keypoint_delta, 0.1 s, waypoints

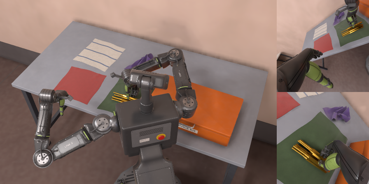R -93 1514 1339, -11 94 -32, 30 34 89, 11, tips 15 33 124, 21 59 125, 4 58 124, -13 55 121, -28 56 109. L -434 1331 1116, 0 100 0, -12 0 -99, 96, tips 15 12 123, 21 -106 124, 4 -106 125, -13 -107 122, -28 -104 102. Base. Camera 1562, -2 74 67, 100 2 0

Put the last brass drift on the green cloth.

R499507500505503510498496491t499519494i499487495m499497498r500497499l500500500 L500500500501500500498500500 B500500500
